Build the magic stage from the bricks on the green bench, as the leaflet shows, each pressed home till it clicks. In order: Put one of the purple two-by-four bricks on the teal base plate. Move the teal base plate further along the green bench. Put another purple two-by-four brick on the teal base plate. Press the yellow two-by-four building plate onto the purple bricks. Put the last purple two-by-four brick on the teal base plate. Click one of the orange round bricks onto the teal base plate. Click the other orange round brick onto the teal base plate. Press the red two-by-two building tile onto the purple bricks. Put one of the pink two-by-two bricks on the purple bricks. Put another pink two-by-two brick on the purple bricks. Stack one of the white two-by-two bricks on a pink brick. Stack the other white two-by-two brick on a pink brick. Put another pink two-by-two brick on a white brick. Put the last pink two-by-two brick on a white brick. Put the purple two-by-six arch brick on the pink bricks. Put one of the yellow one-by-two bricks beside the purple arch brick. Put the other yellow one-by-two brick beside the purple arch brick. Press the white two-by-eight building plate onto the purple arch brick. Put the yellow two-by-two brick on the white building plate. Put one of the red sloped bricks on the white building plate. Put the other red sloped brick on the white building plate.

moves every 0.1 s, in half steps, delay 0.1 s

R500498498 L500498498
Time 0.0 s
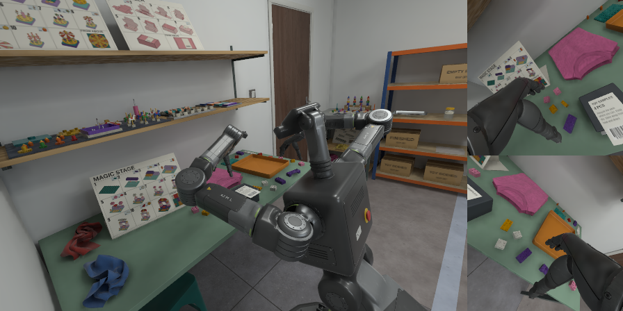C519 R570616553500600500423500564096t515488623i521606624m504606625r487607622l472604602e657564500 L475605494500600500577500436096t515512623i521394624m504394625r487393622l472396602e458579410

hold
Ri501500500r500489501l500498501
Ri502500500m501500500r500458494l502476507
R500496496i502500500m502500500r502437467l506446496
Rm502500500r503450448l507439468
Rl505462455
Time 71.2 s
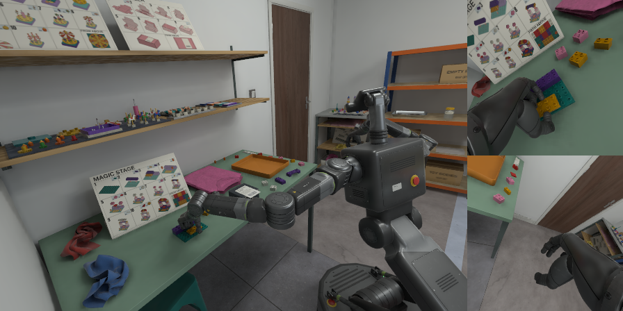C519 R680627593500600500463500593044t515517625i524576625m506576625r490540566l479539560e756616553 L440657457503600504574501432016t517475607i517433608m506455562r489458556l478459551e527606409

L502502500
L502506500
L502510500
L502510500
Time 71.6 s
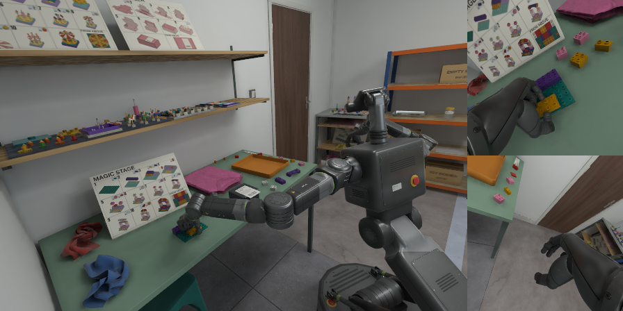C519 R680627593500600500463500593044t515517625i524576625m506576625r490540566l479539560e756616553 L440658457506600508574501432016t517475607i517433608m506455562r489458556l478459551e526607410

L502498500
hold
hold
hold
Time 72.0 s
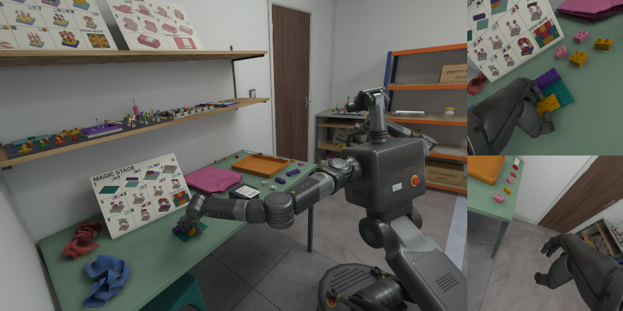C519 R680627593500600500463500593044t515517625i524576625m506576625r490540566l479539560e756616553 L440658457506600508574501432016t517475607i517433608m506455562r489458556l478459551e526607410

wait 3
L502496500t500498499i500503499
L502494500t500501500i500500501
Li500499500
Lt500502500i500498500
L502492500t500503500i500497499
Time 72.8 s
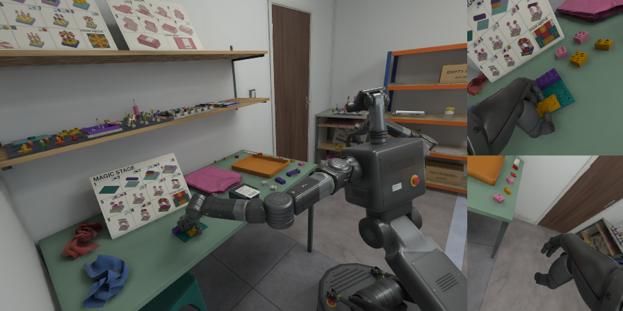C519 R680627593500600500463500593044t515517625i524576625m506576625r490540566l479539560e756616553 L440658457506600508574501432018t517476607i517432608m506455562r489458556l478459551e526607410

L502486500t500504500i500496500
L502480502i499495500m500501505r500500503l500500503
L502478502i499497500m500502507r500501504l500501503
L500482500m500502507r500502507l501502506
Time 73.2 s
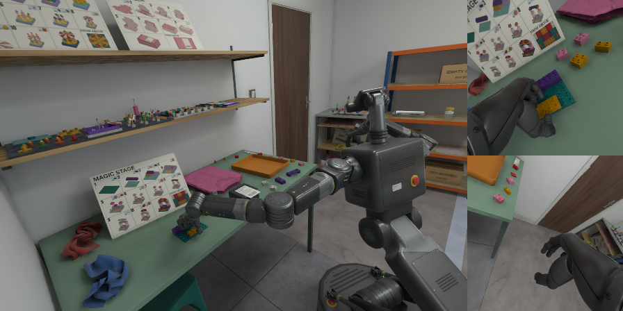C519 R680627593500600500463500593044t515517625i524576625m506576625r490540566l479539560e756616553 L440656457506600508574501432024t517480607i517427608m506456565r490458558l478459553e526606410

Lm500500506r500501504
Lm500500505r500499503l500500503
L502498502r500500502l500500502
Lr500501503
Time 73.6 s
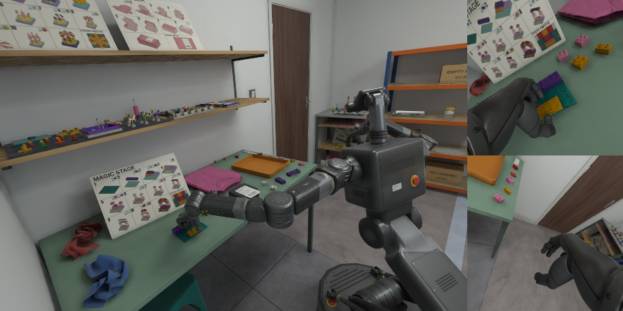C519 R680627593500600500463500593044t515517625i524576625m506576625r490540566l479539560e756616553 L440654457506600508574501432024t517480607i516426608m506457573r490459563l478460558e526606410

L502496502496500504500t501494500i501506500l501501502
L500494502486500511500t501489500i502511500
L500496502484502511500t499498499i500502499l501500500
L502500502t500497499i500502499m500500498r500500498l500499498
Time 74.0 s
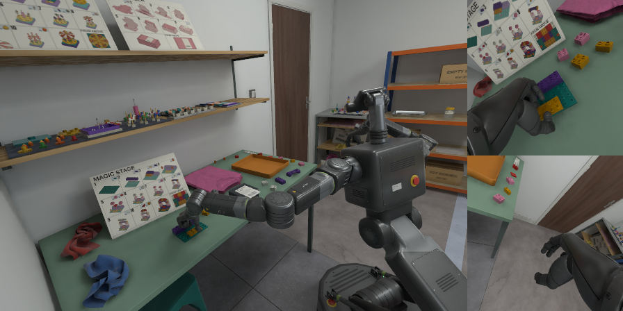C519 R680627593500600500463500593044t515517625i524576625m506576625r490540566l479539560e756616553 L439654457502600502574500432013t518473607i518434608m506457574r490460566l479461560e527606409

L502502500498500502500t500501500i500504500m500500501r501500500l500499500
L502502500t500499501i500504501m500500501r500500501l500500501
L502504500t500497500i500504500
L502506500t500496500i500502500
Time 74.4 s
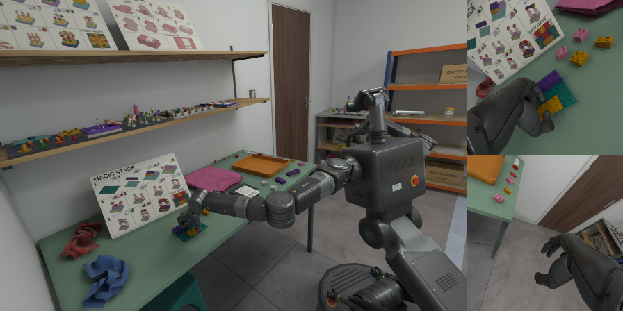C519 R680627593500600500463500593044t515517625i524576625m506576625r490540566l479539560e756616553 L439655457500600500573500432012t517473607i518436608m506457574r490460566l479461560e527605409

L502508500t500497500i500501500
L502510500t500499499i500503499m500499499r500500499l500500499
L500510500t500499500i500501500m500499500r501500500l501500500
L500512500i500502499
